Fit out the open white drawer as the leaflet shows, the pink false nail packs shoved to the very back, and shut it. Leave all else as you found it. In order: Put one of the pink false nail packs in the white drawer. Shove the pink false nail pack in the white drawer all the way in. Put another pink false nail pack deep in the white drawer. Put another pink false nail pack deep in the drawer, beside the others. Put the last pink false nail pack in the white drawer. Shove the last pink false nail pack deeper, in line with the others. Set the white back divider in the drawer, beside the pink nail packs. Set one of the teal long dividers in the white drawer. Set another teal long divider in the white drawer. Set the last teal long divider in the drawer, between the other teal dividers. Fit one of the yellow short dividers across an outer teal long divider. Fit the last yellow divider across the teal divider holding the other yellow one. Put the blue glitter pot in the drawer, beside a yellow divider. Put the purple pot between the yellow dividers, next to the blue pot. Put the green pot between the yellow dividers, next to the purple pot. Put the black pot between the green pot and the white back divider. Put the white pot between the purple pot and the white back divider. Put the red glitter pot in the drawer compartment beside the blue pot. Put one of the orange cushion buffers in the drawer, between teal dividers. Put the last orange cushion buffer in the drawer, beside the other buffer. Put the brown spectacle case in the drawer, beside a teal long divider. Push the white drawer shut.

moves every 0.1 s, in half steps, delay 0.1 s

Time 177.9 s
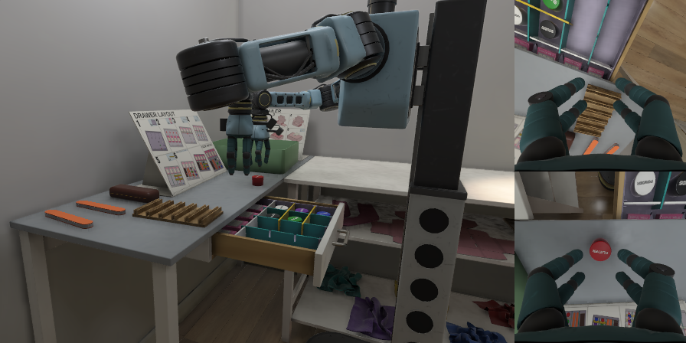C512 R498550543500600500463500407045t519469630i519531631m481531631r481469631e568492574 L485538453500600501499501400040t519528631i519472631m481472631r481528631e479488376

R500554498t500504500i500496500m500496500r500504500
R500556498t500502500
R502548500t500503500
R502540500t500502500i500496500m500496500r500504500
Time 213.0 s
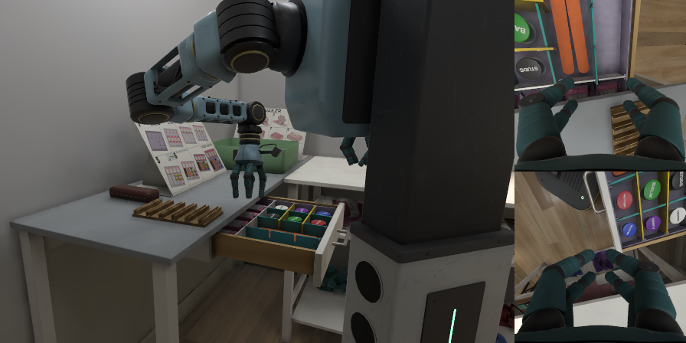C512 R572538485500600500422500563013t518485631i519515631m481515631r481485631e646493472 L488558466500596472459475412069t519543631i519457631m481458631r481543631e438496423

L362474534514498502500e460462452
L361474532514498502500
L363474532514498502500
L363474532514498502500
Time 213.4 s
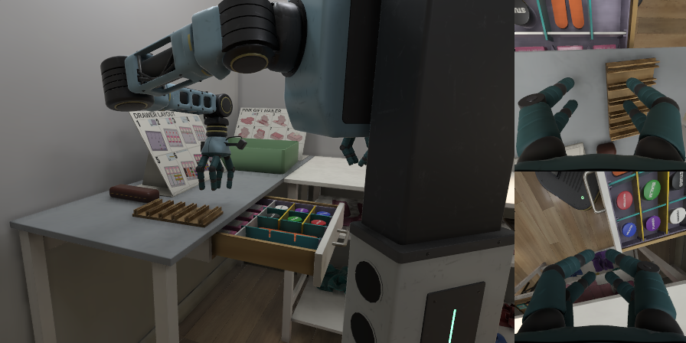C512 R571538485500600500422500563013t518485631i519515631m481515631r481485631e646493472 L465554472501598480460482410069t519543631i519457631m481458631r481543631e431489415

L364474534516498501500
L362474534517498503500
L362476534517498503500
L364476534514498502500
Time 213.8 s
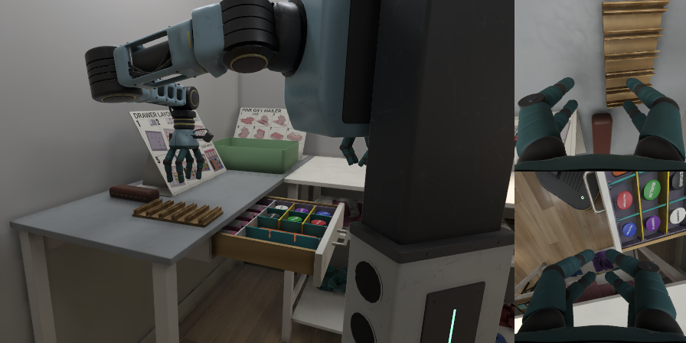C512 R571538485500600500422500563013t518485631i519515631m481515631r481485631e646493472 L442550478501599489461490408069t519543631i519457631m481458631r481543631e428486409

L366476533514498502500
L375482532514498502500
L410502522
L451524512507500503500
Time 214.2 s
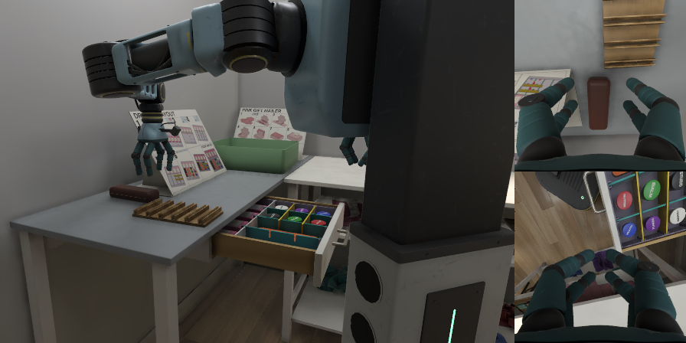C512 R571538485500600500422500563013t518485631i519515631m481515631r481485631e646493472 L419546484501600497462498407069t519543631i519457631m481458631r481543631e428484410

L482526503
hold
L502504500
hold
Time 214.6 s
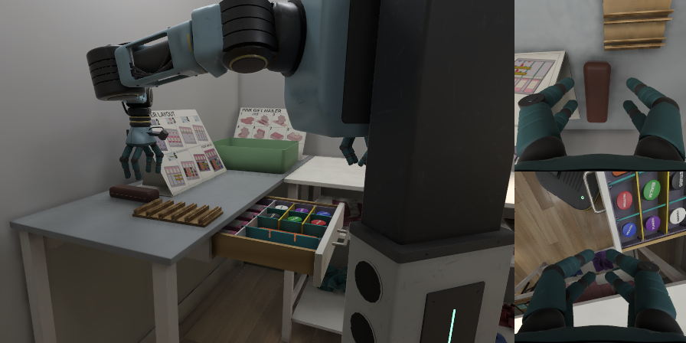C512 R571538485500600500422500563013t518485631i519515631m481515631r481485631e646493472 L412550486500600500462500407069t519543631i519457631m481458631r481543631e428485411

hold
hold
hold
Le501494504
L504498499
